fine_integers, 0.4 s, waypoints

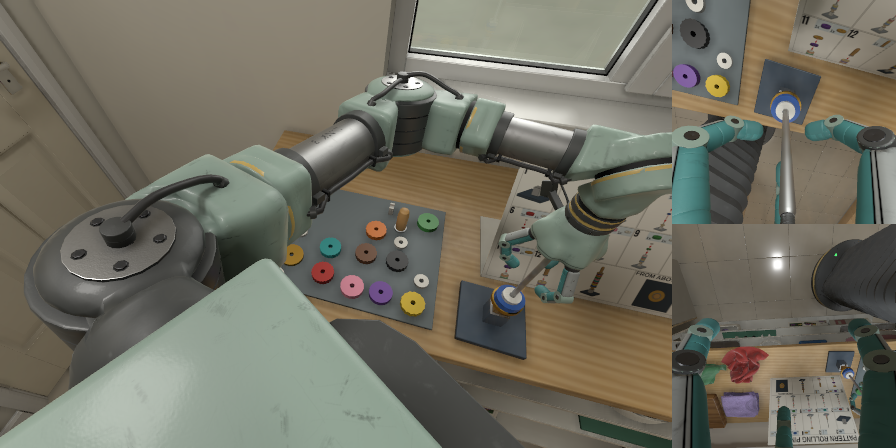R 385 -401 464, 0 0 -100, 0 100 0, 142, tips 0 -82 147, 71 41 147, -71 41 147. L 501 31 207, 0 1 -100, 97 -24 0, 49, tips 0 32 135, 28 -16 136, -28 -17 136. Base. Head 48 52. Camera 76 53 694, 40 45 -79, 74 -67 0
38539,-40149,46425,-17,-31406,-38,14210,0,-8183,14668,7069,4080,14675,-7071,4080,14674,50065,3069,20720,-24655,-19375,-50,4887,0,3212,13530,2808,-1608,13621,-2827,-1668,13619,0,0,0,8394,9160

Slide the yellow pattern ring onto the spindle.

38533,-40145,46433,-17,-31419,-21,14210,0,-8180,14669,7068,4079,14675,-7068,4079,14675,47815,9201,21834,-24660,-19366,-34,6218,0,3832,14103,3390,-1911,14041,-3406,-1968,14037,1,-15,-3,8387,9159
